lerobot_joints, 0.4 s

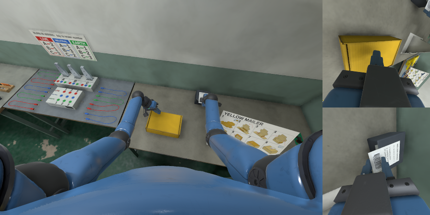R joints 15 25 53 0 -48 -91, 659 -365 86, 48 -12 -87, 84 -21 50, 30. L joints -10 25 57 36 -82 -11, 554 2 121, -7 -58 -82, -25 -78 57, 0. Torso joints 833. Base. Camera 98 -2 944, 52 -2 -86, -3 -100 0
{"right_j1.pos": 14.6, "right_j2.pos": 24.7, "right_j3.pos": 53.0, "right_j4.pos": 0.5, "right_j5.pos": -47.8, "right_j6.pos": -90.9, "right_grip.pos": 32, "left_j1.pos": -9.9, "left_j2.pos": 25.0, "left_j3.pos": 57.1, "left_j4.pos": 35.8, "left_j5.pos": -81.5, "left_j6.pos": -10.9, "left_grip.pos": 0, "t1.pos": 833.2, "forward.pos": 0.0, "left.pos": 0.0, "turn_left.pos": 0.0}

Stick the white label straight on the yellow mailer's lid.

{"right_j1.pos": 14.5, "right_j2.pos": 24.8, "right_j3.pos": 55.5, "right_j4.pos": 0.4, "right_j5.pos": -50.3, "right_j6.pos": -90.8, "right_grip.pos": 32, "left_j1.pos": -9.9, "left_j2.pos": 24.9, "left_j3.pos": 57.1, "left_j4.pos": 35.8, "left_j5.pos": -81.6, "left_j6.pos": -10.9, "left_grip.pos": 0, "t1.pos": 833.2, "forward.pos": 0.0, "left.pos": 0.1, "turn_left.pos": 0.0}
